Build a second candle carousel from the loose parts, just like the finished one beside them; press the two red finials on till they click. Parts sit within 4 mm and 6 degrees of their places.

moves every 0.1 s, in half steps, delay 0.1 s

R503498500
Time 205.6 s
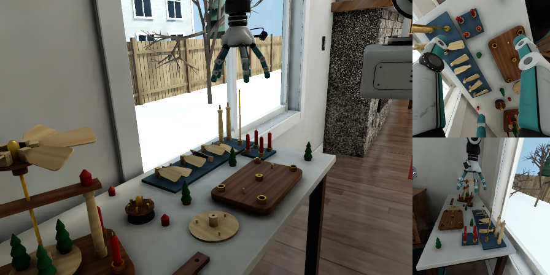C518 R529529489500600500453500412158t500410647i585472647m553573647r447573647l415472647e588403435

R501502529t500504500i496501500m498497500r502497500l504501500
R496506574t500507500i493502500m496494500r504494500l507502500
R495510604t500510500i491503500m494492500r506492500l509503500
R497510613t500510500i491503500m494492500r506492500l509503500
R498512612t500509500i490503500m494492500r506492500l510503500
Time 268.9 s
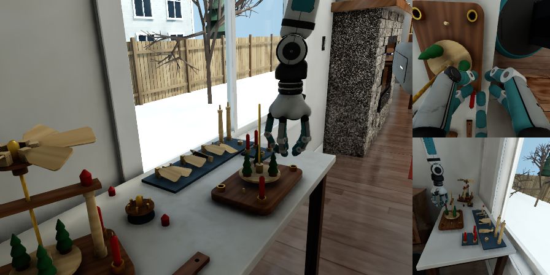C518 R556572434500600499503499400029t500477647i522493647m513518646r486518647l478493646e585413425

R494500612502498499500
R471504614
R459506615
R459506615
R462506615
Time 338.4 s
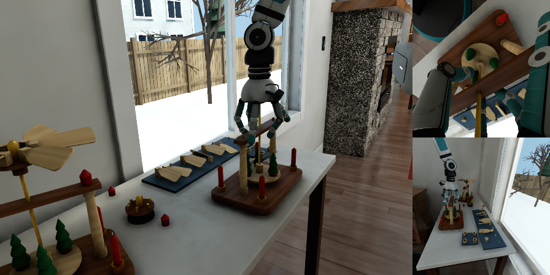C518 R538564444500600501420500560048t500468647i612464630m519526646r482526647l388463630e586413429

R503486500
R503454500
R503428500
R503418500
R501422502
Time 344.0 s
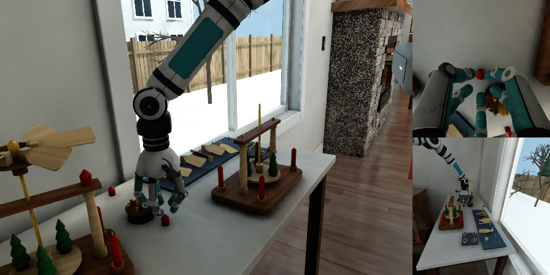C518 R473594404500600500412499547035t500472646i523493646m514520646r486519646l477493646e551465408

R503514500500498500500t500500501m501501501l498499501
R503532500499498498500t500504499i496501498m497496498r503497498l504501498
R504538502t500502500i502499501m501502500r499502501l498499500
R504532502
R503520500
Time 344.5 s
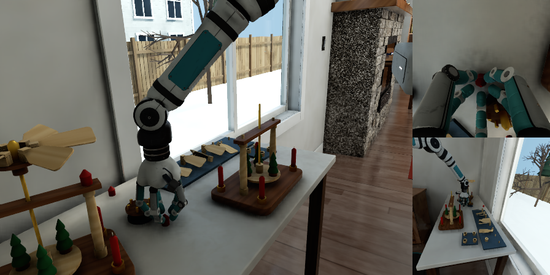C518 R473600404501600500412501547028t500476646i520493645m512517645r488517645l480493645e550470408

hold
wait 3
Ri499500500r501499500
Rt500504500i496502500m498497500r503496500l503501500
Ri495502500
Rt500505500i495502500m498497500r503496500l504501500
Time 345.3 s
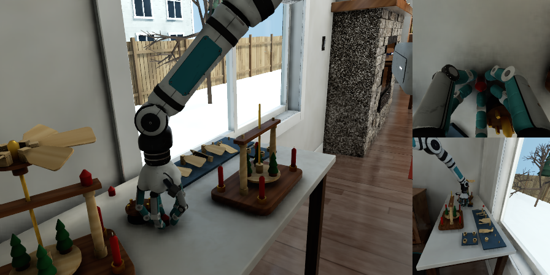C518 R473603404500600500412500547034t500475646i524492647m515521646r486520647l476492646e549473408

Rt500504500i495502500m498496500r503495500l504502500
Rt500504501i495502500m498497501r503496500
Rt500504500i495502499m498496500r503495499l504502500
Rt500505500i494502499m497496500r503495499l504501500
Rt500502500i499500500m497495500r501499500l504501501
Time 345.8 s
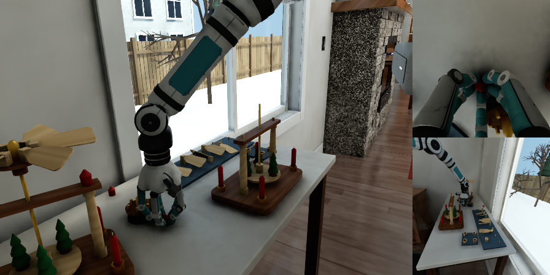C518 R473603404500600500412500547020t500482647i516495647m511516647r490514647l482494646e549473408

Rt500500499m497496500l505501500
Rt500502499i498500499m499499500r502498499l501500500
Rt500513493i483505490m491488491r510486490l514505491
Rt500525485i468510476m482475477r519473476l529510477
Rt500533475i458513460m475466461r526464460l540513461
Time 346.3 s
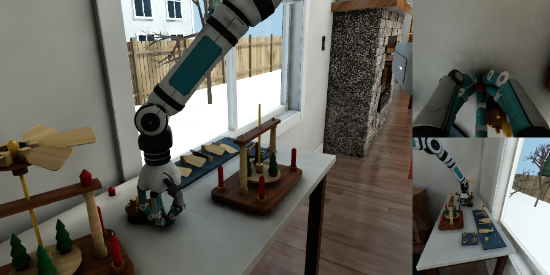C518 R473603404500600500412500547016t500483647i515495647m509512647r491513647l484495647e549473408

R503496500t500531476i460513462m476468463l539512463
R506482505r525465461l539510463
R509464513500498500500t500530477l539510464
R518450532500496500500
R530444552500496500500
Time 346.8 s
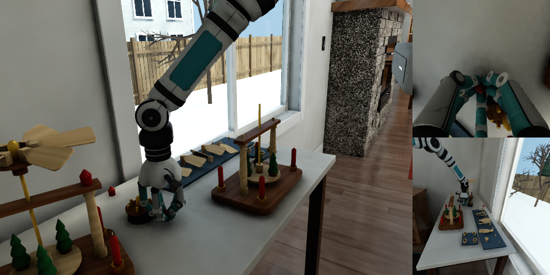C518 R474600405500600500411500546013t500486646i513496646m509511646r491512646l485496646e550469409

R542436573500494500500
R553430585500492500500
R560428588500492500500
R568428585500492500500
R575430577502492499500
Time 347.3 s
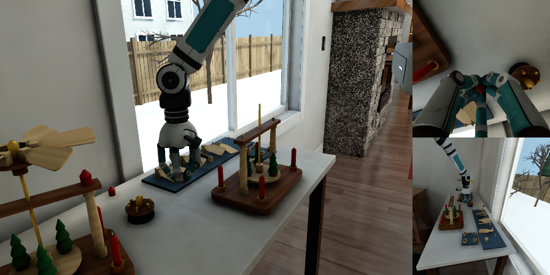C518 R485583425500600500409500541013t500486646i513496646m509511646r491512646l485496646e557447419

R581430572500490497500
R585432567500488497500
R589434567500488500500
R589436569500486500500i461513463m475469464l539509464
R588438572500486497500
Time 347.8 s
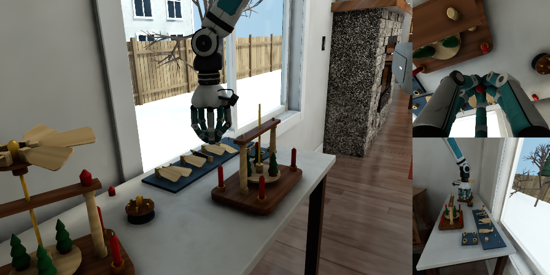C518 R504566443500600500405500532013t500486646i513496646m509511646r491512646l485496646e573425429

R592446567500486497500
R602454560502486499500
R611466546502486499500
R618480531502488499500
R603492517499492498500
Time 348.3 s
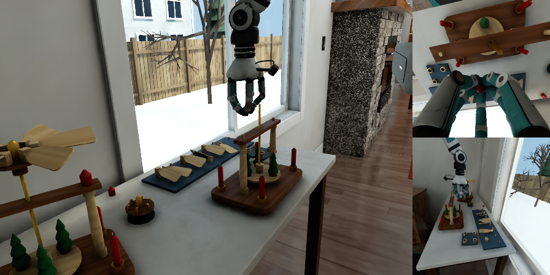C518 R533551462500600500402500518013t500486646i513496646m508511646r491512646l485496646e593410434

R577500509499494498500
R547512504
R526520501
R513516501
R506506501502500499500
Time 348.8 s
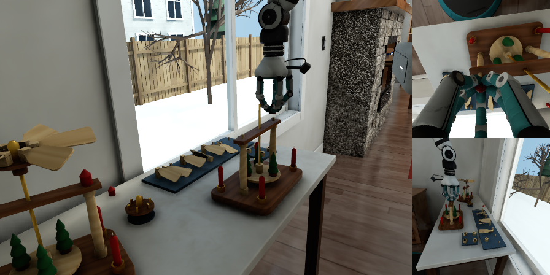C518 R551552465500600499401500513013t500486646i513496646m508511646r491512646l485496646e601405435

hold
hold
R500500497
R499502496
R500514497t500529478m474469463l540509463
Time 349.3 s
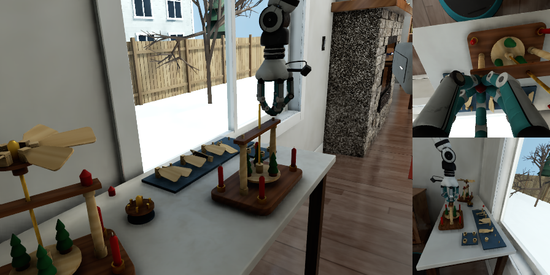C518 R552553465501600500401501513013t500486646i513496646m508511646r491512646l485496646e600406435

R502522499
R503516500
hold
hold
hold
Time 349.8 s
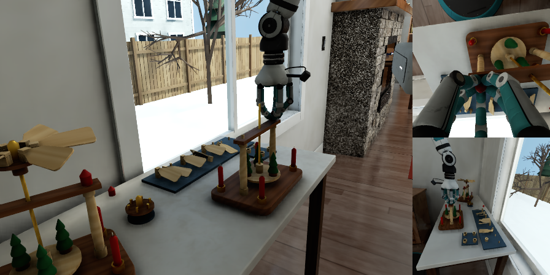C518 R552557464501600500401501513013t500486646i513496646m508511646r491512646l485496646e597408436

R503508500
R503516500
R503522500
R502528499t500530477i461512463m477468464l539512464
R503530498
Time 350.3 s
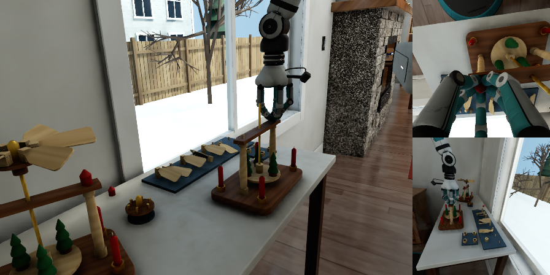C518 R552558464500600501401500513012t500486646i513496646m508511645r491512646l486496645e597408437

hold
hold
R503518498
R503506498
R503496500
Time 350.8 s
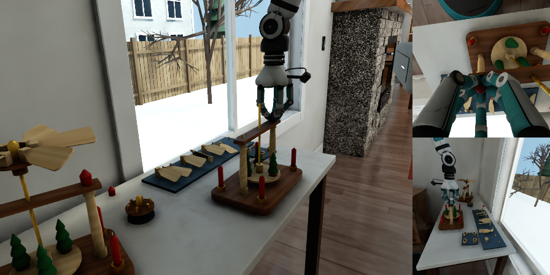C518 R552558464500600501401500513012t500486646i513496645m508511645r491512646l486496645e597408436

R503486500
R503486500
hold
R502496499
hold
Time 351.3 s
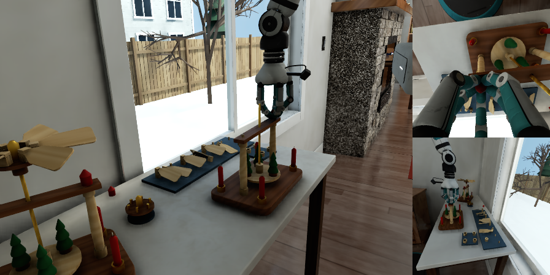C518 R552556464501600500401501513012t500486646i513496646m509511645r491512646l485496645e598407436

hold
hold
R503506500
R503512500
hold
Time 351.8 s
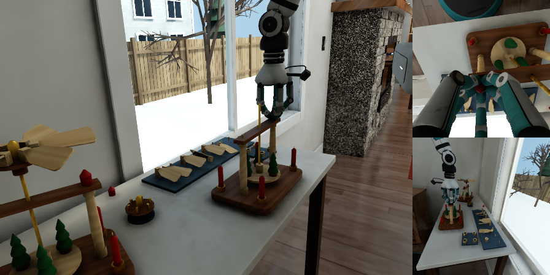C518 R552557464501600500401501513012t500486646i513496646m509511645r491512646l485496645e598407436

hold
hold
Rt500524484i468510474m480474475r521472474l532509475
Rt500509495i488504493m492490493r508489493l512503493
Rt500499500i499500500m500499500r500499500l501500500
R503500500i500500499m500500499r500500499l499500500
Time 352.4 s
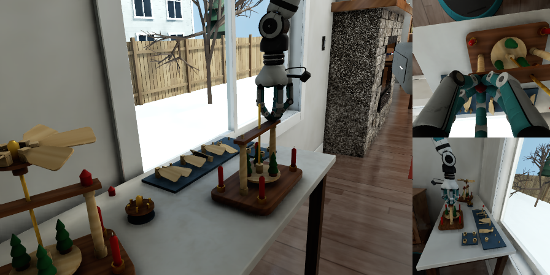C518 R552557464501600500401501513014t500485646i514496646m509512646r491512647l485496646e597408436

Rt500500499i500500499m500500499r500500499
Rt500500499i500500499m500500499r500500499l500500499
Rt500498499i502500499m501502499r499502499l498499499
Rt500493500i507498500m504506500r496506500l494498500
Rt500490500i510496500m505509500r494508500l491496500
Rt500494501i507497501m504506501r496506501l494497501
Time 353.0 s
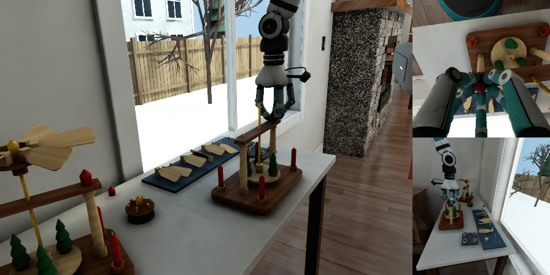C518 R552557464501600500401501513025t500479646i519494646m512516646r488517646l480495646e597408436

Rm502503501
Rr500500501
R503494500r500499500
R500474500r500500499
R497454500r500500499
R484456499
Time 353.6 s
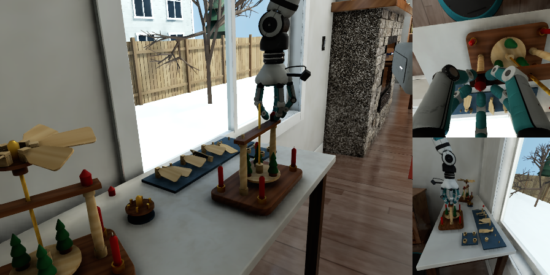C518 R552555464501600500401501513035t500474647i524492647m515520647r485520647l475492647e599407435

R464470501
R431488503
R404504502498500501500
R391526502
R391546499
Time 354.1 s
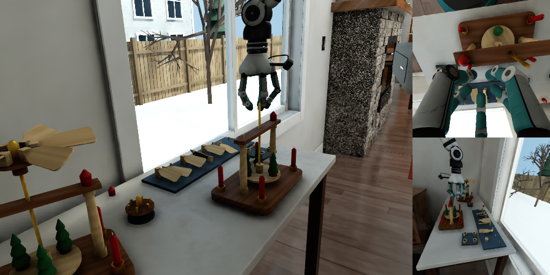C518 R540549464501600500401501513035t500474647i524492647m515520647r485521646l475492647e595408434

R396562495
R401570492
R404574485
R407576480
R409580476
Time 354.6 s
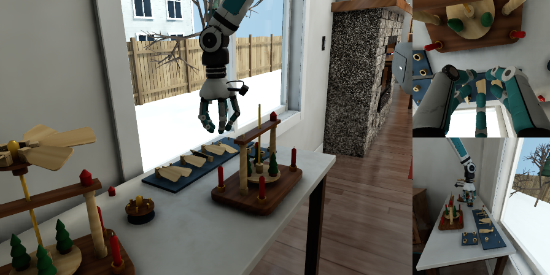C518 R508566462501600500401501513035t500474647i524492647m515520647r485521646l475492647e572429437

R418576475
R451546483
hold
R501496502
R503498500500500503500
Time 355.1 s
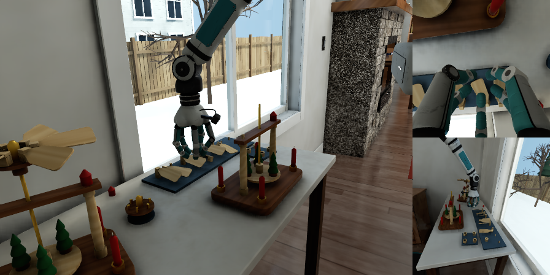C518 R491581457501600500401501513035t500475647i524492647m515520647r485521646l475492647e560447436

hold
R503498500 B501501500
B506506500
B516514500
B527523500
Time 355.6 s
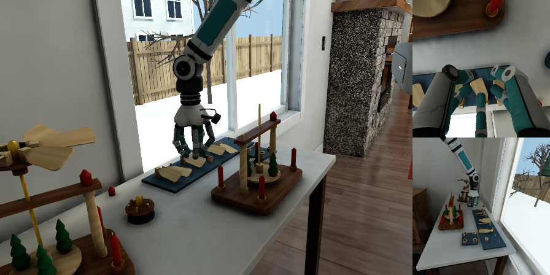C518 R490581457500600499401500513035t500475647i524492647m515520647r485521646l475492647e559446435

B535531499
B539535499
B539536499
B536533500
B530526500
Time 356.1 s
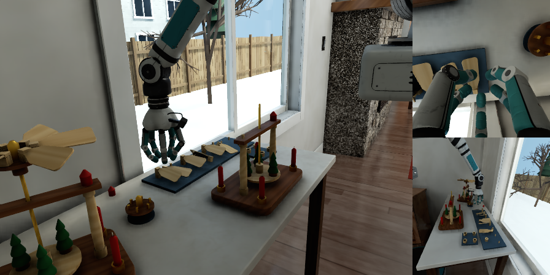C518 R465582451500600500401500513035t500475647i524492647m515520647r485521646l475492647e535447430

B520517500
B509508500
hold
hold
hold
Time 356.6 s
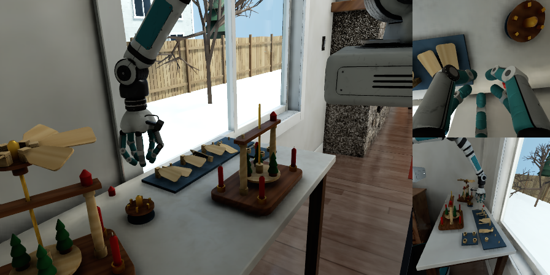C518 R453581448500600500401500513035t500475647i524492647m515520647r485521646l475492647e523446427

hold
hold
hold
hold
R503498500
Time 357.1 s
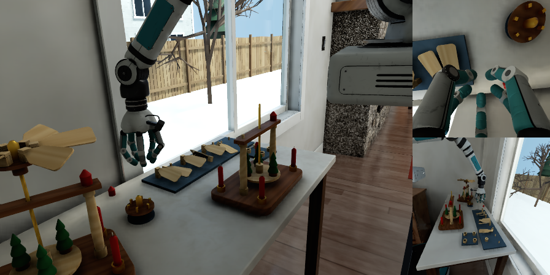C518 R453581448500600500401500513035t500475647i524492647m515520647r485521646l475492647e523446427

R503506500e498512501
R503520500e498526501
R503532500e500536500
R503532500e500538500
R503520500e500526500
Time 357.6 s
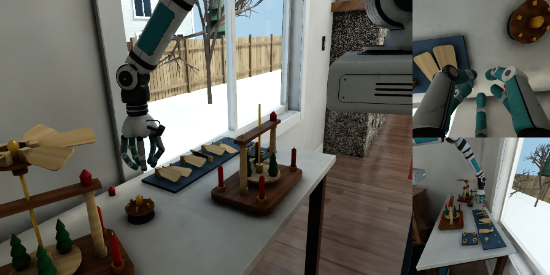C518 R454586448500600500401500513035t500475647i524492647m515520647r485521646l475492647e523451427

hold
R501498502
hold
R503500500
hold
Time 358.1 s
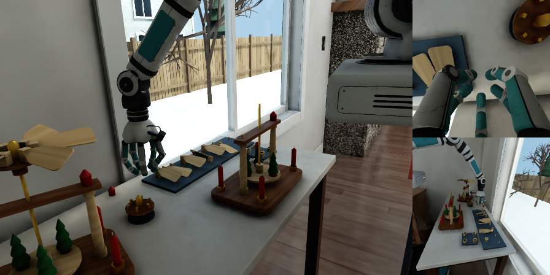C518 R453589448500600500401500513035t500475647i524492647m515520647r485521646l475492647e523454427

R490500500500508500500
R460504499500528500500
R437510498500542500500
R433512496500540500500
R438512495501534502500
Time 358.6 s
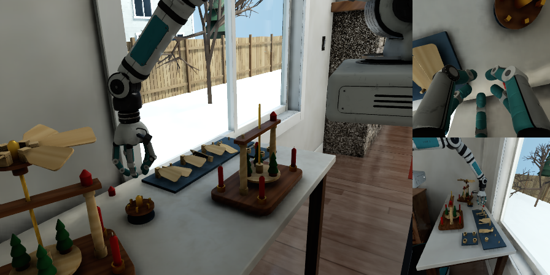C518 R445590448500600500405500531035t500475647i524492647m515520647r485521646l475492647e520461426

R442510495500530503500
R447510494498526501500
R451510493500526500500
R464508494501522502500
R483502497501512502500
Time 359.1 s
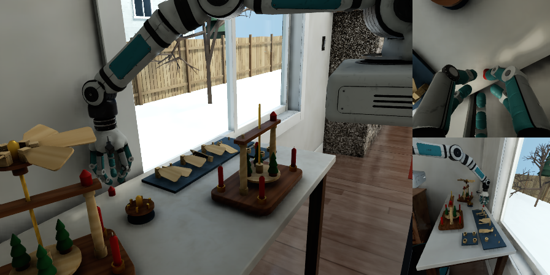C518 R429594446501600500418501557035t500475647i524492647m515520647r485521646l475492647e515480424

hold
R503498500
hold
R503506500
R504524499
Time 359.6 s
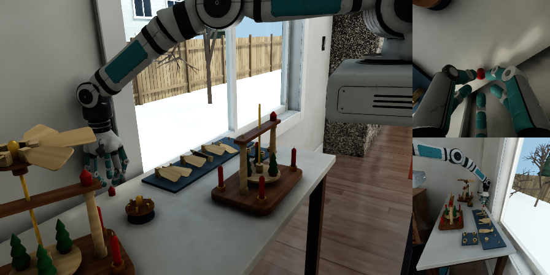C518 R427595445500600500421500561035t500475647i524492647m515520647r485521646l475492647e514483424

R504536499500500503500
R504538499
R503526500
R503512500
hold
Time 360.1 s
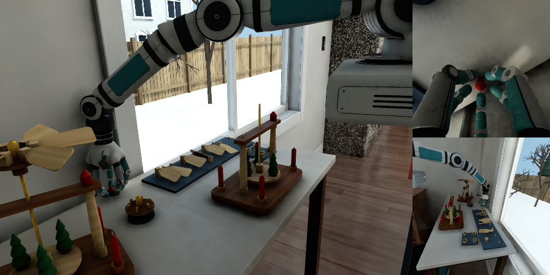C518 R427603445499600500421499561035t500475647i524492647m515520647r485521646l475492647e514490424

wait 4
R504498499
hold
hold
R503496500
hold
Rt500503500i497501500m498498500r501499500l503501500
Rt500505500i495502500m497496500r503497500l505501500
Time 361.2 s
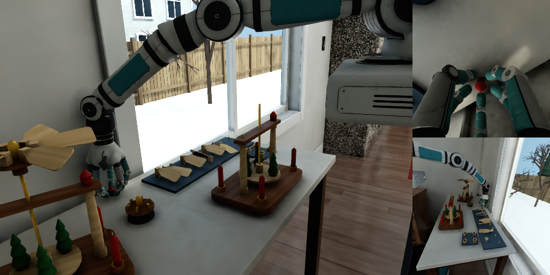C518 R427603445499600500421499561035t500475647i524492647m515520647r485521646l475492647e514490424

Rt500505500m497496500
Rt500505500i495502500m497496500r503496500l505502500
Rt500505500i495502500m497496500r502496500l505502500
Rt500505500i495501500m497496500r502496500l505502500
Rt500505500i495502500m497496500r503496500l505502500
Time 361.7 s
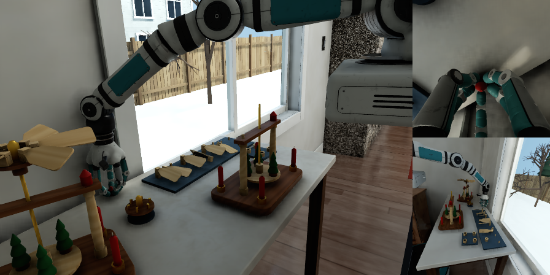C518 R427603445499600500421499561021t500482647i517495647m511515647r488516646l482494647e514490424

Rt500505500i494502500m497495500r503496500l505502500
Rt500500499i499500499m500499499r502498500l501500499
Rt500511493i485505490m490487490r509488491l515505490
Rt500522485i470510476m481474476r518475478l531509477
Rt500531476i460513461m475465461r524467463l540513462
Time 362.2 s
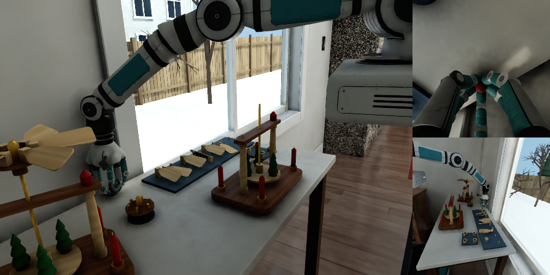C518 R427603445499600500421499561015t500485646i514495646m509513647r491513646l485495646e514490424

R506490501i461513462m475466462
R507476500i461513463m476466463
R513464501500498500500t500529478l538513464
R525464497499496498500
R537464496500496500500
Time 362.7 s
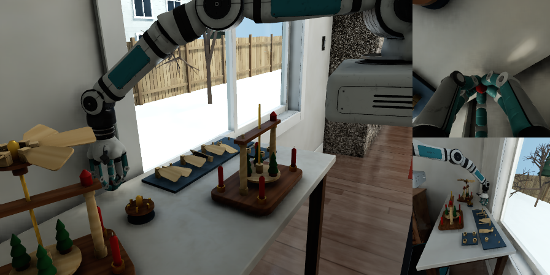C518 R429598445499600500420499560013t500487645i513496646m509513646r491513645l486495646e514484424

R548460495500494500500
R557452494500492500500
R564448493500492500500
R571446493499488498500
R579442493499484498500
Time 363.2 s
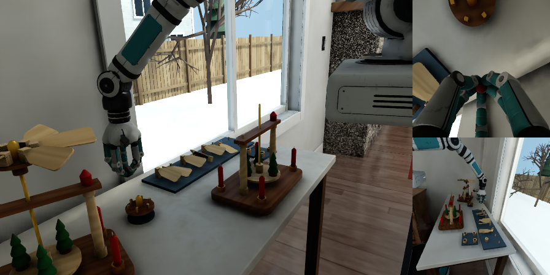C518 R443586443499600500416499555013t500487645i513496646m509512646r491513645l486495646e519461424

R585438491500480500500
R593436490500474500500
R600434488499472498500
R603432486500474497500
R608434482500476497500
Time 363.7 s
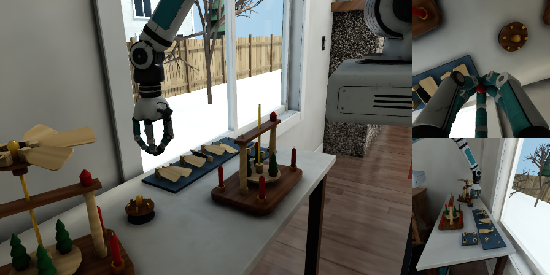C518 R468569440498600499406499535013t500487645i513496646m509512646r491513645l486495646e534435422

R613442479499482498500i462514464r522467465l538514464
R617450475499488498500
R618456470500490497500
R619462467500490497500
R620470466499490498500
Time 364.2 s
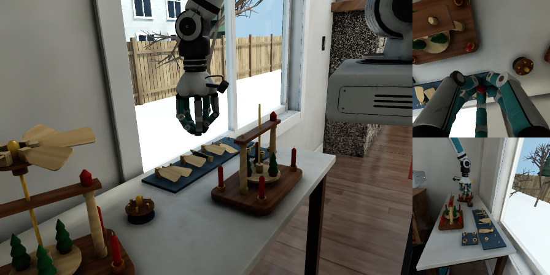C518 R499555433499600500402499521013t500487645i513496646m509513646r491513645l486496646e557414416

R613476469499490498500
R589484476499492498500
R562494483
R536510489499498498500
R518516494
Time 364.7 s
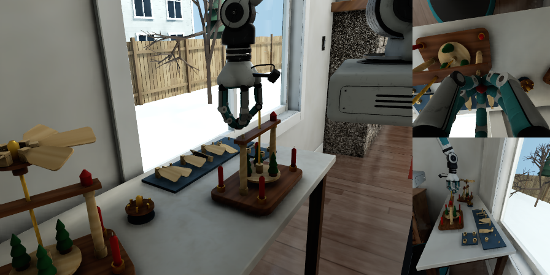C518 R523551426499600499401499514013t500487645i513496646m509513646r491513645l486496646e578405410

R509510499m477465463r522466464
hold
hold
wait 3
R500500503
hold
